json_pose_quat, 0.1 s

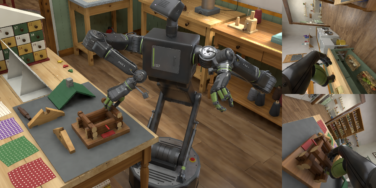R 425 -167 133, -5 -43 -90, 86 -47 18, 20, tips 15 29 124, 24 64 126, 7 64 125, -10 43 56, -22 42 51. L 443 396 310, 35 61 -71, -86 50 0, 35, tips 15 -22 124, 24 -72 126, 6 -72 125, -10 -40 66, -21 -39 59. Base. Camera 1560 492 1049, -77 -34 -54, -40 92 0
{"right": {"position": [0.425, -0.167, 0.133], "rotation": [0.178, 0.847, 0.483, -0.128], "gripper": 0.020, "thumb": [0.015, 0.029, 0.124], "index": [0.024, 0.064, 0.126], "middle": [0.007, 0.064, 0.125], "ring": [-0.010, 0.043, 0.056], "little": [-0.022, 0.042, 0.051]}, "left": {"position": [0.443, 0.396, 0.310], "rotation": [0.330, -0.461, 0.802, 0.191], "gripper": 0.035, "thumb": [0.015, -0.022, 0.124], "index": [0.024, -0.072, 0.126], "middle": [0.006, -0.072, 0.125], "ring": [-0.010, -0.040, 0.066], "little": [-0.021, -0.039, 0.059]}, "base": [0.000, 0.000, 0.000]}

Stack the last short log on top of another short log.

{"right": {"position": [0.423, -0.168, 0.125], "rotation": [0.156, 0.853, 0.480, -0.132], "gripper": 0.006, "thumb": [0.019, 0.055, 0.115], "index": [0.022, 0.050, 0.121], "middle": [0.006, 0.054, 0.120], "little": [-0.021, 0.041, 0.051]}, "left": {"position": [0.444, 0.396, 0.310], "middle": [0.007, -0.073, 0.125], "little": [-0.021, -0.039, 0.060]}, "base": [0.000, 0.000, 0.001]}
